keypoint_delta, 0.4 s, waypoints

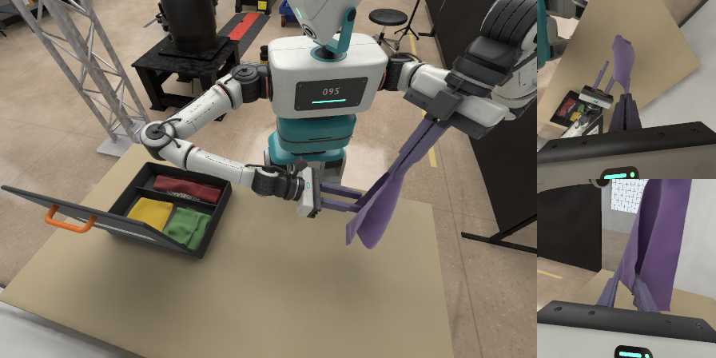R 228 558 346, 96 28 -7, -7 0 -100, 33. L 248 369 303, -29 94 -19, 56 1 -83, 2. Base. Camera 780, -2 79 61, 100 2 0

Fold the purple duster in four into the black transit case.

R500500500500500500500500500 L500500500497500504503500496 B500500500
